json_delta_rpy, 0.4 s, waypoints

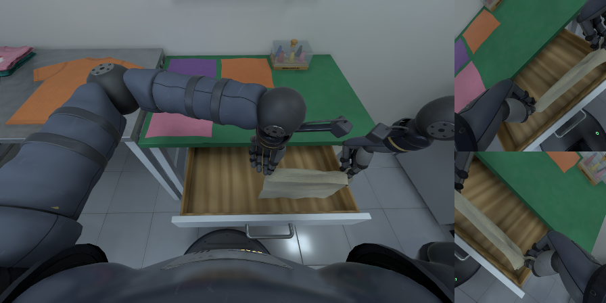R 322 -329 843, -42 -1 -91, 89 18 -42, 0, tips 14 40 124, 21 50 126, 3 50 126, -12 47 122, -28 49 109. L 318 -113 862, -42 -1 -91, -90 16 41, 0, tips 15 -47 122, 23 -53 127, 5 -42 123, -13 -47 121, -28 -49 110. Base. Head 0 57. Camera 119 0 1265, 54 0 -84, 0 -100 0

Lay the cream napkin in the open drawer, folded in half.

{"right": {"position": {"x": 90.0, "y": 1.4, "z": -113.2}, "rotation": {"roll": 0.2, "pitch": -21.9, "yaw": 0.1}, "thumb": {"thumb_x": 6.9, "thumb_y": 39.2, "thumb_z": -23.0}, "index": {"index_x": -2.9, "index_y": -25.4, "index_z": -13.0}, "middle": {"middle_x": 1.6, "middle_y": -12.4, "middle_z": -7.0}, "ring": {"ring_x": 0.0, "ring_y": 0.7, "ring_z": 0.0}, "little": {"little_x": 0.1, "little_y": 0.8, "little_z": -0.1}}, "left": {"position": {"x": 89.9, "y": 1.4, "z": -111.9}, "rotation": {"roll": 0.5, "pitch": -21.7, "yaw": 0.0}, "thumb": {"thumb_x": 6.2, "thumb_y": -33.7, "thumb_z": -21.7}, "index": {"index_x": -5.2, "index_y": 27.8, "index_z": -13.1}, "middle": {"middle_x": 1.0, "middle_y": 7.0, "middle_z": -3.7}, "ring": {"ring_x": 0.0, "ring_y": -0.4, "ring_z": 0.0}, "little": {"little_x": 0.5, "little_y": -0.5, "little_z": -0.1}}, "base": {"forward": -0.1, "left": 0.0, "turn_left": 0.0}}
